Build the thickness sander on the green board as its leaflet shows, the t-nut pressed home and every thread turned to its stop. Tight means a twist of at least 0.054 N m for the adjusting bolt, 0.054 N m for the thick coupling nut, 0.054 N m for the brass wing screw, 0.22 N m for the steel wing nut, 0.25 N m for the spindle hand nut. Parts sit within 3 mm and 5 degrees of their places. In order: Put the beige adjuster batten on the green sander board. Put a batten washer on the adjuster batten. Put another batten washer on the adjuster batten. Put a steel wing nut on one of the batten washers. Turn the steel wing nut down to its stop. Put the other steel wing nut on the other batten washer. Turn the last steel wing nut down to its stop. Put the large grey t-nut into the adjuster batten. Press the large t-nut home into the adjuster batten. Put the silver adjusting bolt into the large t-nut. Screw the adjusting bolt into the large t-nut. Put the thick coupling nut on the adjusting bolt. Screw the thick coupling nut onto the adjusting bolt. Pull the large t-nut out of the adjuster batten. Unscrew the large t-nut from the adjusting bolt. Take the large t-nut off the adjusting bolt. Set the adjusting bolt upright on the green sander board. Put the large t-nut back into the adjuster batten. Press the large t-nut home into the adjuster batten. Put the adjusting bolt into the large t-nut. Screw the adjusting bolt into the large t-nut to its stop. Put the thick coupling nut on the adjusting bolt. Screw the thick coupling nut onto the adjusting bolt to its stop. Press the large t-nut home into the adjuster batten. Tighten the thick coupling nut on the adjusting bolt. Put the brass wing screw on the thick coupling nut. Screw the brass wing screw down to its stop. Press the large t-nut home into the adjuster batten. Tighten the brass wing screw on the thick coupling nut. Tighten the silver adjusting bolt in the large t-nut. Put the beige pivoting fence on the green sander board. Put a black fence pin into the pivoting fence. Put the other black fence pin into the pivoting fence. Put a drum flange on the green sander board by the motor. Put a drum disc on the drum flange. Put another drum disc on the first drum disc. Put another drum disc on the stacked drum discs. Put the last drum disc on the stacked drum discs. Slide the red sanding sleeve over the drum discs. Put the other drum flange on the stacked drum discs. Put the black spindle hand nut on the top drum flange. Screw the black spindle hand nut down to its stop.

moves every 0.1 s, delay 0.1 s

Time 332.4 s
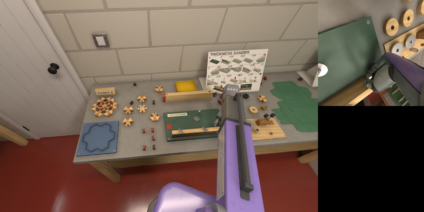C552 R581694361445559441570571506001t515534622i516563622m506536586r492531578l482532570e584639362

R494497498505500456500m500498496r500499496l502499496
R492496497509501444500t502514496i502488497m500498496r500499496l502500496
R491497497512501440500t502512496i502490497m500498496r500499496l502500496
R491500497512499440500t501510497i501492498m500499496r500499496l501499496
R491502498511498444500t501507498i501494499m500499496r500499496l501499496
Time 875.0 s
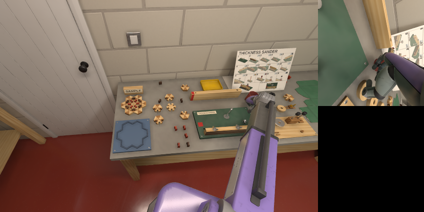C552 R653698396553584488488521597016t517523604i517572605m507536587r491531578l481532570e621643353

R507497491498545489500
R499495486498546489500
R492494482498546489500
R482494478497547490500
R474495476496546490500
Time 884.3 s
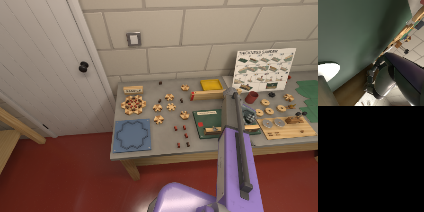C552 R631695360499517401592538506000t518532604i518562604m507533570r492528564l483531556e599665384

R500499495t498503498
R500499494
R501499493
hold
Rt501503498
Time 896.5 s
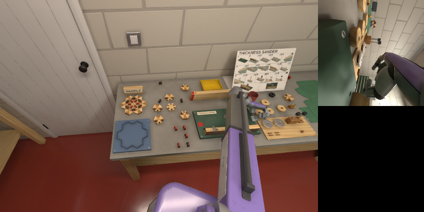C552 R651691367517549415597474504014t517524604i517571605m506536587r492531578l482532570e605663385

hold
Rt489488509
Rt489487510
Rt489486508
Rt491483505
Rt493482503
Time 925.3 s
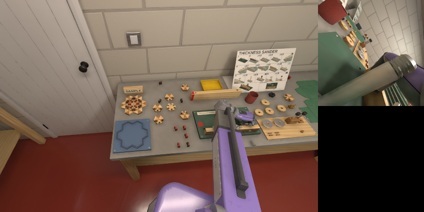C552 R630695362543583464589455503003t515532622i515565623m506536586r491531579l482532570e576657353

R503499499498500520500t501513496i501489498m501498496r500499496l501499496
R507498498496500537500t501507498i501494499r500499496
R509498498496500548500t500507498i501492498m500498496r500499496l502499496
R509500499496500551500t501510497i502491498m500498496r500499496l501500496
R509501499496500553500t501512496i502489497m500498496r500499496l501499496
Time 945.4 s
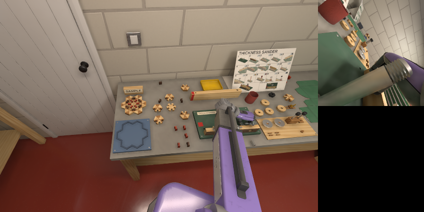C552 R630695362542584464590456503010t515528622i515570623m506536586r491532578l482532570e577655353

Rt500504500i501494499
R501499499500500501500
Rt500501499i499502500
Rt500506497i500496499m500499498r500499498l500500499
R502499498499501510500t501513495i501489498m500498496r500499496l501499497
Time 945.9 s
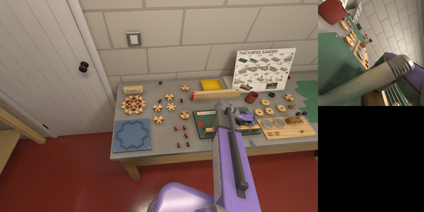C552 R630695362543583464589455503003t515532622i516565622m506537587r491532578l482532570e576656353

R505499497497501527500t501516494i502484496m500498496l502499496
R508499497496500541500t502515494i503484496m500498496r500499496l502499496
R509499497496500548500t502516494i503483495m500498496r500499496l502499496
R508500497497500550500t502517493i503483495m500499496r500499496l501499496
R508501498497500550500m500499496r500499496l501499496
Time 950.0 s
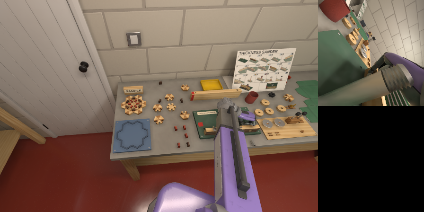C552 R630695361530588463595469503000t516535621i517563622m507534583r491531576l483532567e579653353

R509499498496500549500t500511496i501488497m500498496r500499496l501499496
R509500498497500550500t500513495i501485496m500499496r500499496l501499496
R508501498497500547500t501514495i502484495m500499496r500499496l501499496
R505500498498500531500t501516494i502483495m500499496r500499496l501500497
Rm500499496r500499496l501500497
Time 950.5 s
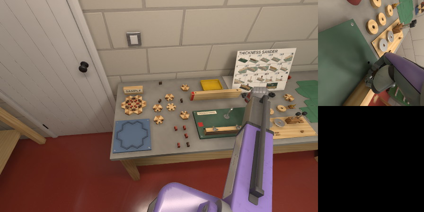C552 R631695362459581457589546503000t516535620i517562622m507532577r492529570l484530561e612637357

Rm500499496r500499496
R500500497
Ri502483495m500500497r500500496l500501499
Rt500508497i500491498m500500499r500500499
R500500498500500499500t499500500i500501500m500500501r500500501l500500501
R498499499501500490500t500499500m500500502
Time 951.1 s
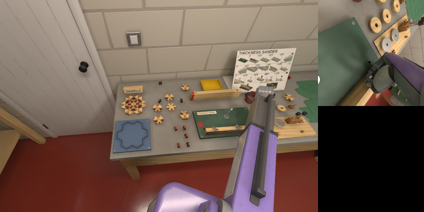C552 R631695361455578457586551503000t516534621i517562622m507531572r492528566l484531557e618636357

R496498499502500474500i500501500
R493497499503500461500t500500499i500501500
R492498499504500456500t500500499i500502500
R492499499504500455500t500495500i500506500m500500501r500500501l500500501
R493500499504500454500t499490501i499510500m500502506r499502505l500499504
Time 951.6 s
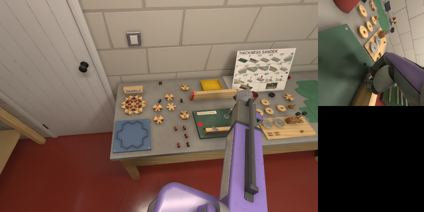C552 R631695362500592461600501503001t517532620i517565622m507531574r492528568l483530558e596640355

R494501500503499463500i498512500m500503509l499501508
R496500500502499480500i498508500m500503509r500501503l499501506
R499500499t499498501i498503501m499503507r500501503l500501504
Rr500501503l500501502
Rr500501503l500501502
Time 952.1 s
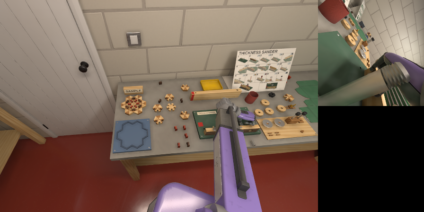C552 R630695362538585464592461503018t515523622i515576623m506535585r492530574l482531565e578654353

R500500498500500499500t500502500i499496500m500501501r500501503l500502505
R500500498500500496500t500506500i500492500
R500500498500500493500t500509500i500489499
Rt500506500i500490499
Rt500504500l500500501
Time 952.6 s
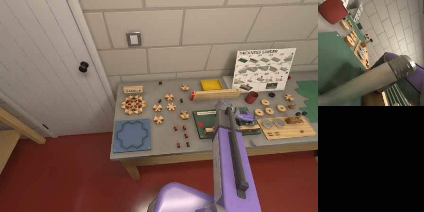C552 R630695362543583464589455504008t515529622i516568623m506536587r492531578l482532570e577656352

R500499499501501500500t500504500
hold
hold
R500500499500500501500t500500499i500501500
Rt500508497i500495499m500499499r500500498l500500499
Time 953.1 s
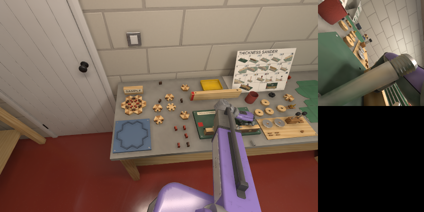C552 R630695362543583464589455503003t516532622i515565623m506536587r492531578l482532570e576657353

R501499498500500504500t501515494i502487497m500498496r500499496l501499497
R504498497498500518500t502520492i503480495l502499496
R507498496497500535500t501512496i502488497m500498496r500499496l502499496
R508499496496501545500t501514495i502487497m501498496r500499496l502499496
R509500497496501548500t501515494i502486496m501499496r500499496l501499496
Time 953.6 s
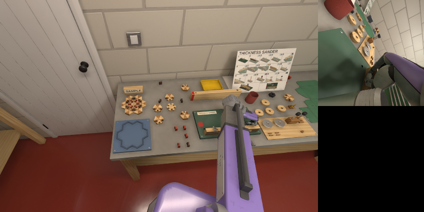C552 R631695361516591462599484504000t516535621i516562622m506534582r492530574l483531565e584648353

R509501497496500550500t501517493i502484495m500499496r500499496l501499496
R508502497497500547500t501516494i502485496m500499496r500499496l501500497
R505501497498500531500t501517493m500499496r500499496l500500497
R502500497500500513500t501518492i502484495m500499496r500499496
Rt500518492m500499496r500499496l500500498
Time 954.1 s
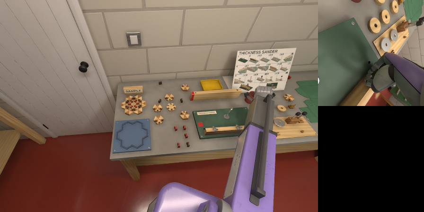C552 R631695362456579457587550503000t517535621i517562622m507532576r492529569l484530560e616636358

R500500498500500501500t500516494i501487496m500500496r500500496l500501498
Rt500517493i501485496
Rt500509497i500492498m500500499r500500499
R499500498500500498500t500501500i501500500m500500502r500500502l500500501
R498499498501500489500t500499500i501501500
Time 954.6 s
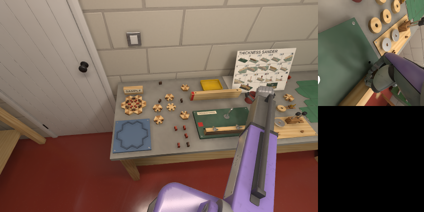C552 R631695362455578457586551503000t517535622i517562622m507532572r492528565l483531557e618636358

R495498499502500474500
R493498499503500462500t500500499i500501500l500499501
R492498499503500456500t500500499i500502500
R492500499504500455500t500496499i500506500m500500501l500500501
R492500499504500454500t499490500i499510500m500502507r500500503l500501506
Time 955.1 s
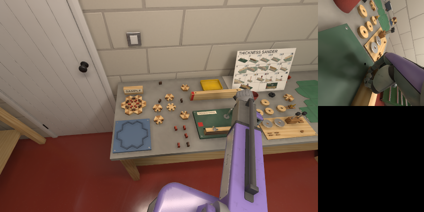C552 R631695362500592460600501503001t517532621i518564622m507532574r492528567l483530558e596640355

R494501500504499463500t498492501i498508501m500503509l500501505
R497500500502499479500m500503509r499503506l500501509
Ri498501500m499502506r499502505l500501506
R500499499m499502504r499502505l500501505
Rr500501503
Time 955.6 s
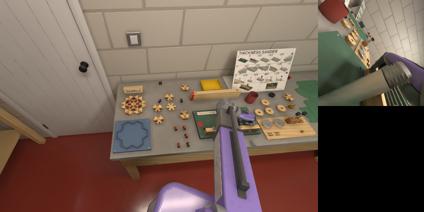C552 R630695362538585464592461503015t515524622i516573623m506535585r492530575l482531567e578654353

Rt500502500i499497500m500501502r500501502l500501503
R500500498500500496500t500506500i500493500
R499500498501500493500t500505500i500490499
Rt500504500
Rt500504500
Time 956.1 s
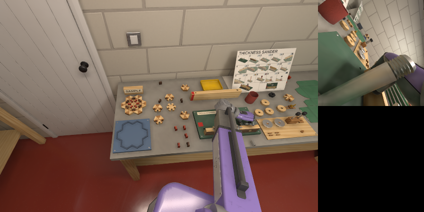C552 R630695362543583464589455503008t515528622i516566623m506537587r492532578l482532570e577656352

R501500499500501500500t500504500i500503500
Rt499504500i499505501
Rt500506498i500497500m500499499r500499499
R501499498500500503500t501513494i501487497m500498496r500499496l501499497
R504498497498500519500t502519492i503480495l502499496
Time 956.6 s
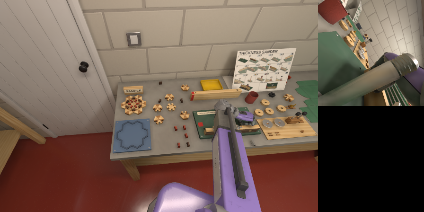C552 R630695362543583464589455503002t515534622i516566623m506536586r492531578l482532570e576657353

R507498496497500535500t501515494i502484496m500498496r500499496
R508498496496500546500t501516494i502483495m501498496r500499496l502500496
R509499497496500549500m501498496r500499496l501499496
R509500497496500549500t501517493i502482495m500499496r500499496l501499496
R508501497497500546500i502483495m500499496r500499496l501499496
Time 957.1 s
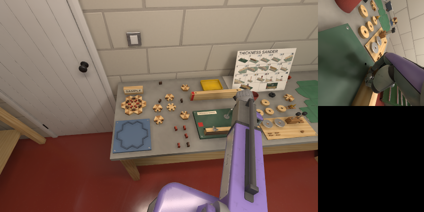C552 R631695361485590459598518504000t516535621i516563622m507533580r492530572l484530563e596640355

R505500497498500531500m500499496r500499496
Rm500499496r500499496l500500498
Rt501518493m500499496r500499496l500501499
hold
Rm500500497r500500497l500501499
Rt500509497i501491498m500500499r500500499
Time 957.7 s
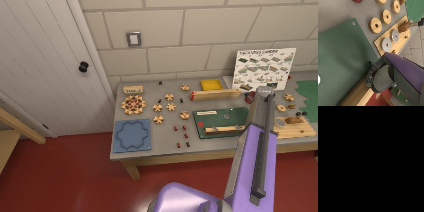C552 R631695362455579457586551503000t516535621i516562622m507532573r492528566l483530558e617636357

R500500497500501499500t500500499i500501500m500500501r500500501l500499501
R499499498500501490500t500499500m500500502l500499501
R496498498502501474500i500501500
R493497498503500462500t499500500i500502500
R492498498503500456500
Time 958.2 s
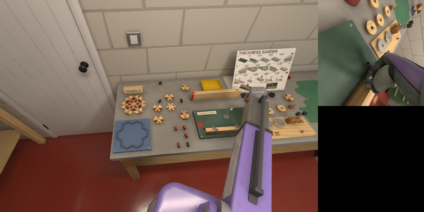C552 R631695362473587459595531503000t516533621i516564622m507532574r492528567l483530558e610637357

R492500498503500454500t500495500i499506501m500500501r500500501l501500501
R493500499504499454500t499490500i498510500m500500505r499502505l500500502
R494500499503499464500t499489500i498512500m500500506r499501505l500501507
R497500499502499480500t499494501i497511500m500503508
Rt500499501i498509499r500502505l499501506
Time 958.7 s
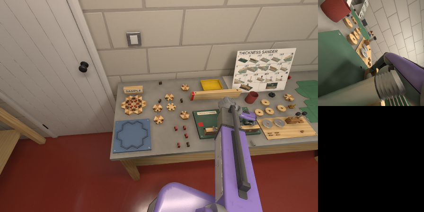C552 R630695362535586463593463503014t515523621i516573623m507532579r492529572l483530563e580652353

Rm499503505r500502505l500501504
Rr500501503
Rt500503500i499501500m500502503r500501502l500502504
R500499498500501496500t500506500i500494501m500501502
R499500498501501493500t500509500i500490500
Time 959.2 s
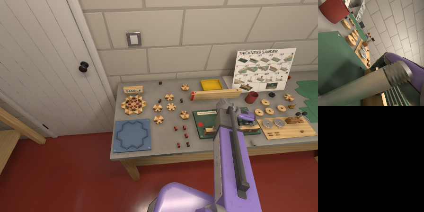C552 R630695362538585464592460503017t515524622i515578623m506536586r492531577l482532569e578654353

R499500498t500504500i500489500
R500500498500500498500t500504500i500491500l500500501
Rt500503500
Ri500494499
R500499499500500501500t500501499i500498499
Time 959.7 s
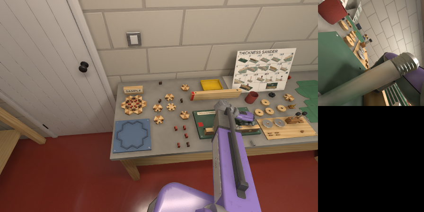C552 R630695362543583464589454503004t516532622i516566623m506536587r492532578l482532570e576657353

Rt500508497i501491498m500500498r500499498l501500499
Rt501515494i502484496m500498496r500499496l501499496
R501499499500500503500t500511496i501489498m500498496l502499496
R504499497499501518500t501507498i501493499m500498496r500499496l502499496
R507499496497501535500m500498496r500499496l501499496
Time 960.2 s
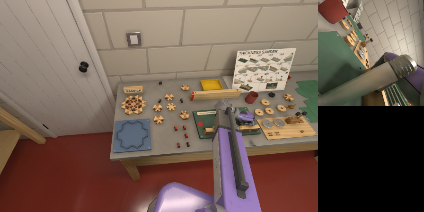C552 R630695362540584464591458503000t515534621i516562622m506534583r492531575l483531566e577656353

R508499496496500546500t501508497i501492498m500499496r500499496l501499496
R508500497496500549500t499505498i500496499m501499496r500499496l501499496
R508501497496500549500t499504499i500497499m501499496r500499496l501500497
R508502497497500547500t500509497i501491498m500499496r500499496l500501499
R505501497498500531500t501516494i502484496m500500497r500500496l500501499
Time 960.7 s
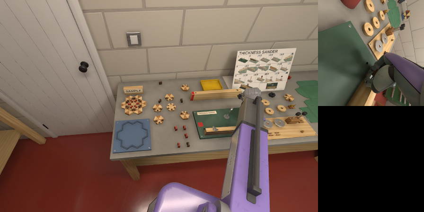C552 R631695362471586458594534503000t516534621i517562622m507532577r492529570l484530560e604638356

Rt501519492i502482494m500500497r500500496l500501499
R500499497500500503500m500500497l500500498
Rt500517494i502484495m500500496r499500497
Rt500515495i502486496r499500497l500500498
Rt501521492i503480494l501500499
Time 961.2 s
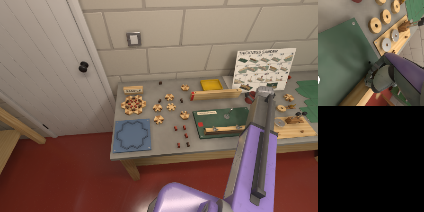C552 R631695362455579457586551503000t517534621i517561622m507532572r492528565l483531557e618636357

R499500497m500500499
Rm500500499
Rt500516495i502486496l500500501
Rt499512496i501490497
Rt499509497i500494498
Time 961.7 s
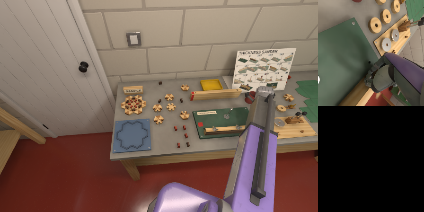C552 R631695362455578457586551503000t517534622i517560622m507533570r492528564l483531556e617636357

Rt498501500i499501500m500500502r500501500l501500502
Rm500501507r500501504l501500506
R500500497m500502510r500501507l500501509
Rm500501506r500500503l500500503
R500500497500500499500t499500500m500499498r500500499l500500499
R499500498500500496500t500499500m500499493r500500497l500500495
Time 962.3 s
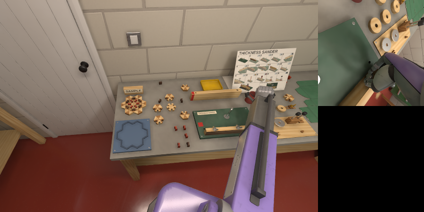C552 R631695362455579457586551503000t517533623i517562622m507534579r492528569l482531562e618636357

R497499498501500483500i500501500l501500498
R494498498502500468500t500499500r500500498l501500498
R492498498503500458500i500502500r500500498
R492499498504500455500t500497499i499504500l500500499
R492500498504500454500t499494499i498507500m500500504r499500503l500500502
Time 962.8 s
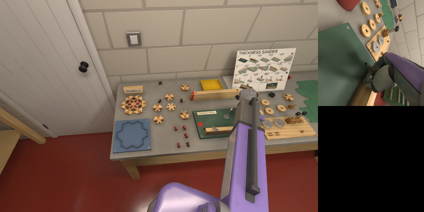C552 R631695362493591460600509503002t517531623i517564623m507533572r493528566l483531558e600639355

R493500498504500457500i498508500m500502508r499501505l500500506
R495500499503499471500t499497500i498507500m499502509r499501505l500500505
Ri498506500m499502506r500501503l500501508
R500500498500500497500t499500500i498504500r500501503
Rm500501503r500501503
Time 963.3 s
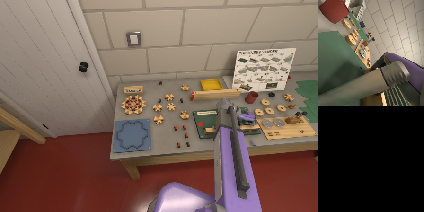C552 R630695362537586464592461504011t516526622i516570623m506535581r492530572l482531565e578654352

Rm500501503r500501503
Rm500501503r499501503l500501502
Ri498506500m500501504r499501503l500501503
R500499498500501497500t500504500i500501500
R499499498501501493500t500508500i500497500r500500501
R499499498501500493500t500510500i500493500
R500499498500500497500t500504500i500493500
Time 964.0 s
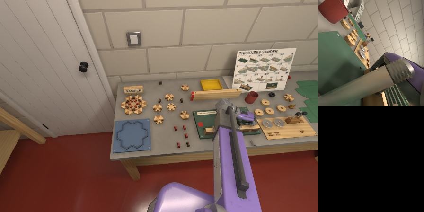C552 R630695362541584464590457503009t515529622i516570623m506536587r491531578l482532570e577655353

Rt500504500i501491499
Rt500502499i500499500
R500500498t501517493i502486496m500499497r500499497l501500498
Rt503530485i504472490m500498496r500499496l502499496
R501500498500500501500t504534481i506465485m500498496r500499496
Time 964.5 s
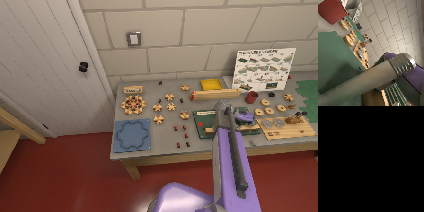C552 R630695362543583464589455503000t516535622i516564622m506536587r491531578l482532570e576656352

R501499499t504531482i505467485m500498496r500499496l502499496
Rt504530483i505468486m500498496r500499496l501500496
Rt504532482i506466485m500499496r500499496l501499496
Rt503529484i505470487m500499496r500499496l501500496
Rt504532482i506467485m500499496r500499496l501500496
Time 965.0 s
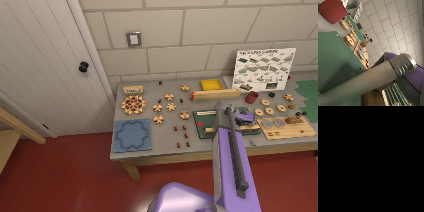C552 R630695362542583464590456503000t516537621i516562622m506533580r491529572l483531563e576656352

Ri506466485m500499496r500499496
Rt504530483i505469486m501499496r500499496l500500498
R501500499500500499500t505532482i506466485m501499496r500500496l500500498
Rm500500496r500500496
R501502500
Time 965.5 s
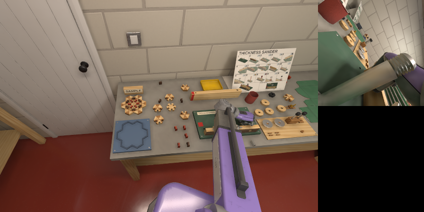C552 R630695362543583464589455503000t516537621i516562622m507532574r492528567l483530558e576656353

R502503499m500501498r500500497
R503503499500500502500
R504503499500500507500
R505503499499500519500
R506502499498500530500
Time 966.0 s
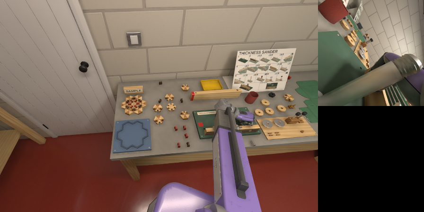C552 R631695362540584464591458503000t516537621i516562622m507533571r492528565l483531556e578656353

R506502499497500535500
R505502499497500536500
R505503499497500536500
R505503499498500536500
R504503499498500536500
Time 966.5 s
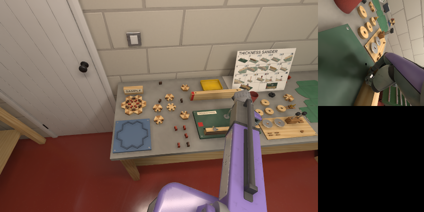C552 R631696362491591460599512503000t517537621i516562622m507533571r492528565l483531556e598641356

R503503499498500532500
R502503499498500521500t503531482m500500499r500501498
hold
hold
R500502499501499500500
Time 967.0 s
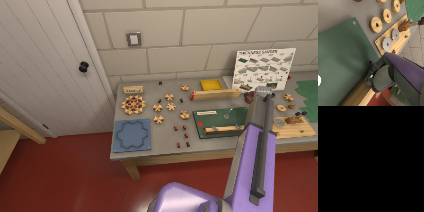C552 R631695362455579457586550502000t517537621i516563622m507533570r493527562l483531556e617637359

R501500499
R502499498500500500500
R502498498t503531483i507465484
R502498497
hold
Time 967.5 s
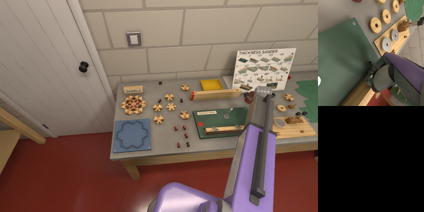C552 R631695362456579457587549502000t517537621i516562622m507533570r493528563l483531556e616637358

hold
Rt501525488i505473490
R500498498500500497500t500509497i501491498
R498498498501500483500t500499500i500501500l500500499
R495497498503500468500l500500499
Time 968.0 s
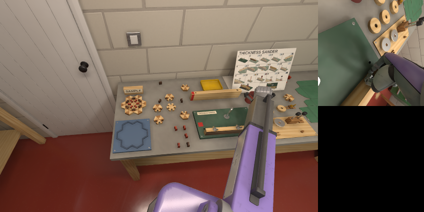C552 R631695362459581457588547502000t517535622i516562622m507533570r492529563l483531556e616637358

R493497498504499459500i500501500l501500500
R493498498503499456500t500501499i500501500l500500501
R492500498503500454500t500498499i500503500
R493501498504500457500t499493499i499508500m500500504r500500504l500501504
R495500499503499472500t498490500i498511500m500501505r500500507l500500505
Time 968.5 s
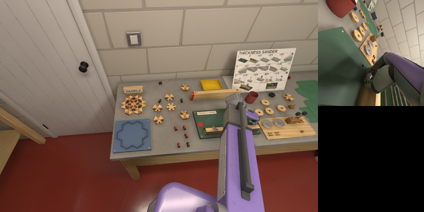C552 R630695362522590462597478503001t517533621i517565622m507533570r492529563l482531556e587646354

R498500499501499487500t498493501i498512501m499502511r500500505l500501509
R500500499500500497500t499497501i498510500m499501506r499502509l501500508
Ri498508500m500501504r499501504
R500499498m500501503r499501503l500500505
R500499498500500498500t500504500i500497500m500502508r500501504l500502505
